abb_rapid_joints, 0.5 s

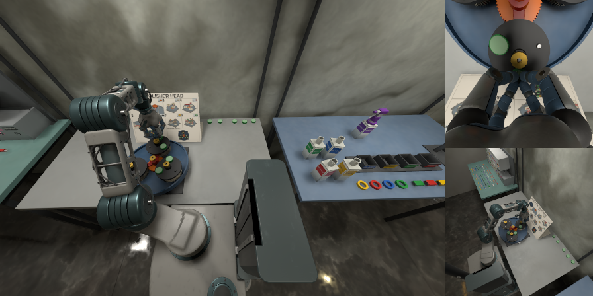R joints 17 62 32 84 0 64 -36, 302 -484 138, 0 0 -100, 73 -68 0, 8, tips 0 -14 158, 15 0 157, 0 13 157, -14 0 158. Torso joints 579. Base. Head -90 52. Camera -60 88 744, 0 -62 -79, -100 0 0
MoveAbsJ [17.2,62.0,32.3,83.7,-0.1,64.2,-36.0], vmax, fine, tool0;
g_MoveTo 8.1;
Set_thumb [0.0,-13.7,157.7];
Set_index [15.1,0.0,157.5];
Set_middle [0.0,13.4,157.2];
Set_ring [-13.6,0.0,157.6];
Set_torso [578.9];
Set_base [0.0,0.0,0.0];
Set_head [-89.9,51.9];

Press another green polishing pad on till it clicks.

MoveAbsJ [17.1,62.1,33.6,84.4,0.0,62.3,-36.0], vmax, fine, tool0;
g_MoveTo 6.3;
Set_thumb [0.0,-12.6,157.1];
Set_index [12.3,0.0,157.3];
Set_middle [0.0,12.8,157.9];
Set_ring [-11.8,0.0,157.4];
Set_head [-89.8,51.9];
